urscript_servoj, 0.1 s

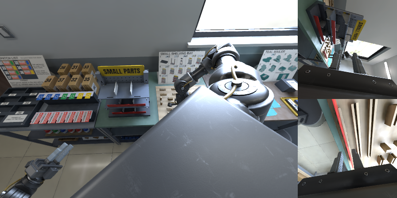R joints 63 68 -122 121 -59 -34 89, 198 -467 82, -18 -18 -97, 78 -62 -3, 26. L joints 0 46 -19 110 -38 29 123, 416 183 276, 29 -96 0, 0 0 100, 30. Torso joints 930. Base. Head -41 56. Camera 104 -46 794, 43 -37 -83, -65 -76 0
servoj([1.1047, 1.1818, -2.1245, 2.1083, -1.0380, -0.6021, 1.5529]) # right
rq_move(195) # right
servoj([0.0011, 0.8087, -0.3258, 1.9142, -0.6620, 0.5103, 2.1531]) # left
rq_move(186) # left
set_torso([0.930])
set_base([0.000, 0.000, 0.0000])
set_head([-0.7138, 0.9735])

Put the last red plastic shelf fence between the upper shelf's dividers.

servoj([1.0731, 1.1733, -2.1253, 2.0719, -0.9937, -0.6067, 1.5154]) # right
